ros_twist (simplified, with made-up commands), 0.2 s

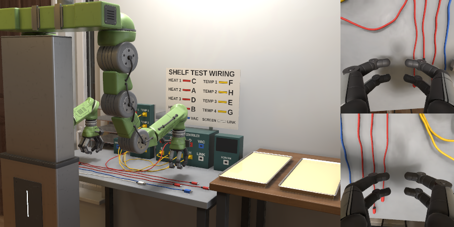R 465 -257 851, 1 -1 -100, 99 14 0, 28, tips 19 -22 131, 18 22 131, -18 22 131, -18 -22 131. L 477 268 848, 2 1 -100, -98 18 -2, 27, tips 19 22 130, 18 -22 131, -18 -21 130, -18 22 131. Base. Camera -1042 -1033 1351, 87 47 -14, 48 -88 1

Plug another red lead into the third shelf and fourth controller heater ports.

right_twist: {linear: {x: -0.129, y: -0.078, z: -0.068}, angular: {x: 0.02, y: 0.03, z: -0.48}}
right_gripper: {position: 0.028}
right_thumb: {thumb_x: 0.000, thumb_y: 0.000, thumb_z: 0.000}
right_index: {index_x: 0.000, index_y: 0.000, index_z: 0.000}
right_middle: {middle_x: 0.000, middle_y: 0.000, middle_z: 0.000}
right_ring: {ring_x: 0.000, ring_y: 0.000, ring_z: 0.000}
left_twist: {linear: {x: -0.132, y: 0.054, z: -0.064}, angular: {x: -0.01, y: 0.04, z: 0.53}}
left_gripper: {position: 0.027}
left_thumb: {thumb_x: 0.000, thumb_y: 0.000, thumb_z: 0.000}
left_index: {index_x: 0.000, index_y: 0.000, index_z: 0.000}
left_middle: {middle_x: 0.000, middle_y: 0.000, middle_z: 0.000}
left_ring: {ring_x: 0.000, ring_y: 0.000, ring_z: 0.000}
cmd_vel: {linear: {x: 0.000, y: 0.000}, angular: {z: 0.00}}
